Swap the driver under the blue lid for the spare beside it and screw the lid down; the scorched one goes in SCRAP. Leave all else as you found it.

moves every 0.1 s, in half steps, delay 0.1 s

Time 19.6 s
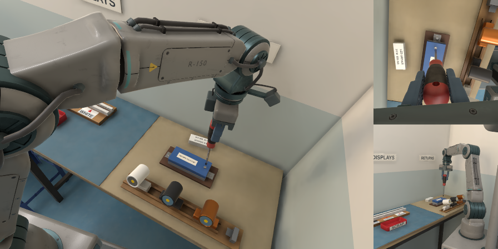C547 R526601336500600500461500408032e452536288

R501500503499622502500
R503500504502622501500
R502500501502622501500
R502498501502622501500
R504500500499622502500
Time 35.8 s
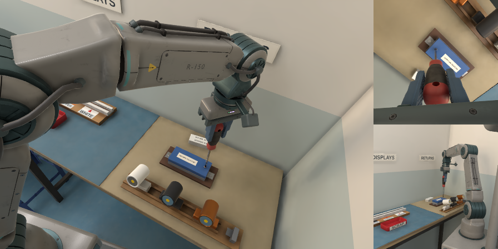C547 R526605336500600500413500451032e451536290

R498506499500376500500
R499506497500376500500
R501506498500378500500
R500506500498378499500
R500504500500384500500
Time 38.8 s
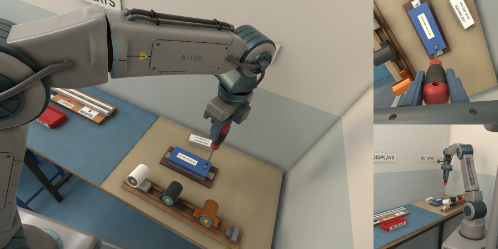C547 R527601334500600500584500555032e447537297

R498500499500530500500
hold
hold
R498508504
R497516507
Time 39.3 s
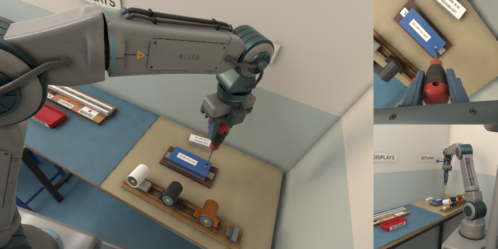C547 R527601334500600500590500543032e446537298

R497518507
R500514504
R500512500
R500512500500494500500
R500508500500454500500
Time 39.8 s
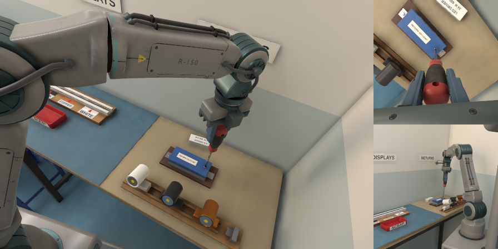C547 R526605335501600500590499544032e446537298

R502506501499408502500
R502506501499382502500
R501506503500376500500
R499506502500376500500
R501506503500376500500
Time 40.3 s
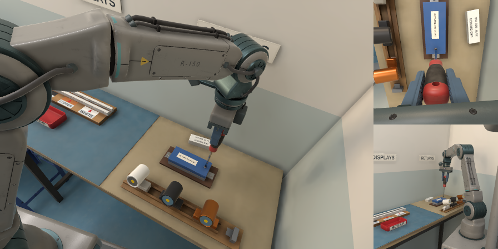C547 R527605335501600500517500598032e448537296

R501506503500376500500
R499506502500376500500
R499506502498376499500
R499506502498376499500
R499506502498376499500
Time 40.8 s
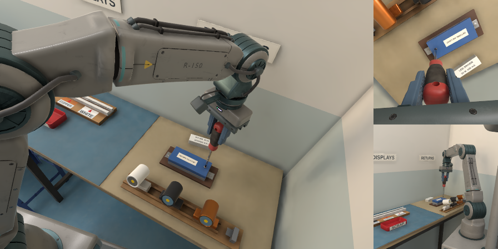C547 R527605336501600500422500562032e450537293

R499506502498376499500
R499506502498376499500
R499506502500376500500e513500482
R500506500500376500500
R498506499500376500500
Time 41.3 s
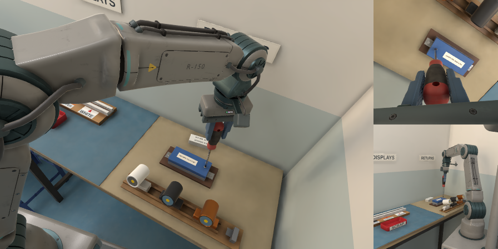C547 R526605336500600500404500470032e451537290

R498506499500376500500
R498506499498376499500
R500506500500376500500
R500506500500376500500
R500506500500374500500
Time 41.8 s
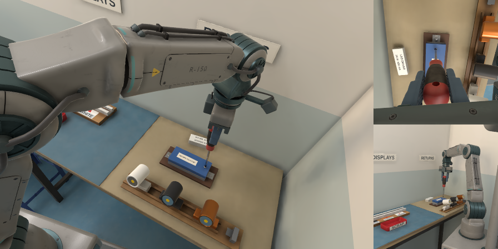C547 R526605336500600500491500400032e454537286

R500504500500382500500
R500494500500424500500
R500482500502476501500
R497478501502540501500
R498482499500590500500
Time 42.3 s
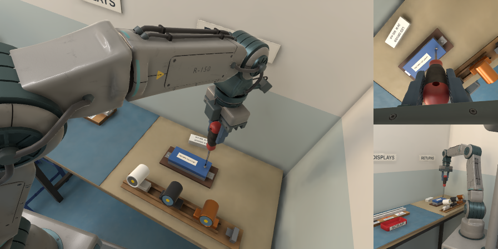C547 R526602335500600500535501406032e454537284

R499490502500616500500
R501492503500622500500
R501494503500622500500
R501498503501622503500
R501500503501622503500
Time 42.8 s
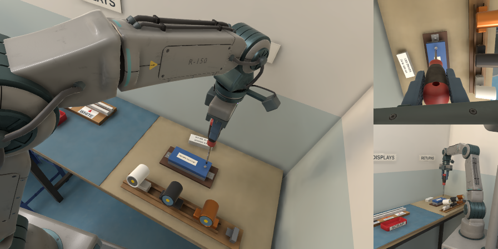C547 R526600336500600500436500423032e452536288

R502500501500622500500
R503498504500622500500
R502498501502622501500
R504500500502622501500
R504500497501622503500
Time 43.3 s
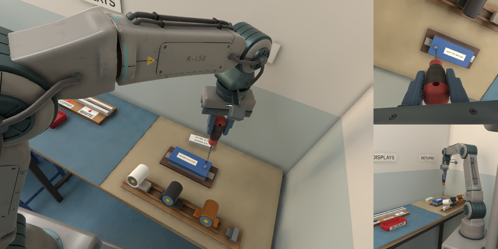C547 R527600336500600500402500520032e450536291

R503500499499622502500e501502507
R504500497500622500500
R504500495500622500500
R502500496502622501500
R502500496502622501500
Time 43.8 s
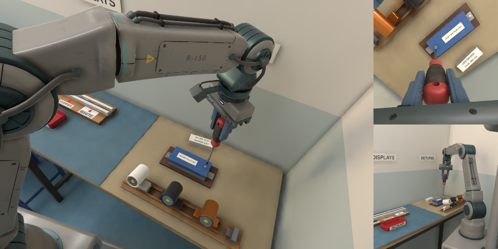C547 R528600336500600500471500596032e450537294

R500500496502622501500
R498498495502622501500
R498498495502622501500
R498498495500622500500
R495500496499614502500
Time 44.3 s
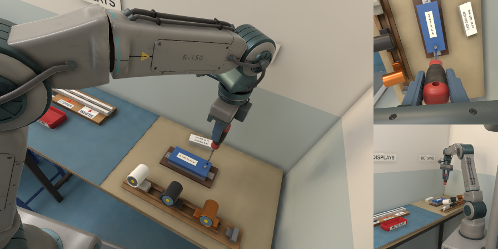C547 R527600334500600500570500571032e447536297

R496500498502574501500
R498500499500530500500
R500498500500506500500
R500500500
R500502500
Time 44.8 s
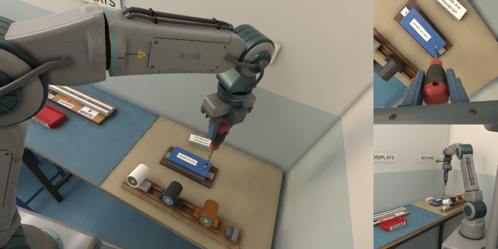C547 R527600334500600500590500544032e447536298

R498508504
R497514507
R497518507
R498516504
R500512500
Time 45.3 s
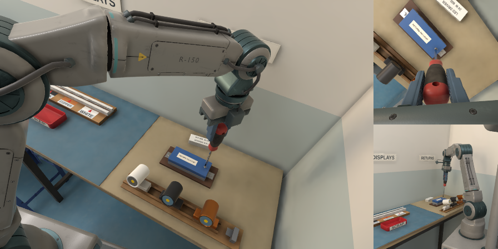C547 R526604335500600500590500544032e447537298

R500510500500492500500
R500508500500450500500
R500506500500406500500
R502506501500378500500
R502506501499372502500
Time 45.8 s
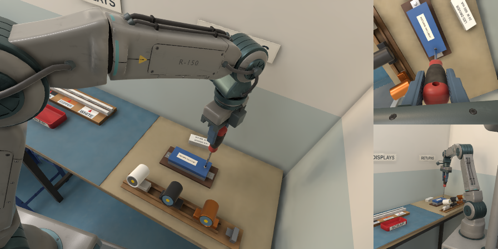C547 R527605335501600500554500584032e447536296

R501506503497372501500
R501506503498372499500
R499506502500372500500
R499506502499372502500
R499506502500372500500
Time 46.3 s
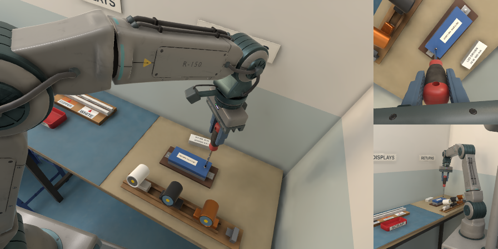C547 R527605336500600500448500586032e449536294

R499506502500370500500
R499506502500370500500
R499506502498372499500
R499506502498372499500e511502481
R498506499498372499500
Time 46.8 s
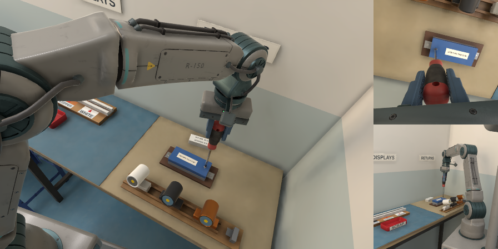C547 R526605336501600500400501491032e451536290

R498506499499372502500
R498506499500380500500
R500506500500420500500
R500506500500466500500
hold
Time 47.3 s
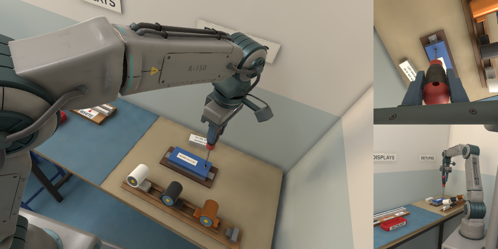C547 R526605336500600500437500422032e453537287

hold
R500488500500498500507
R496472503497496496500
R485474513489492486500
R470490525480484473500
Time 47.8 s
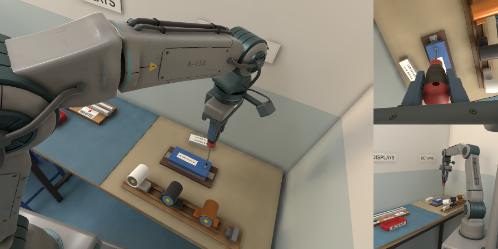C547 R525601337504600497439500420032e450536288

R459506540473476460500
R452510548471470450500
R447514554471466446500
R442516556473460445500
R436524560482452449500
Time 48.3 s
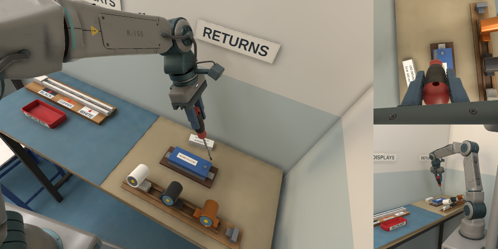C547 R513604349548586481464500407032e435531290

R430528562490444457500
R427538560496436471500
R428544557499430484500
R430548548500430496500
R433548543500436500500
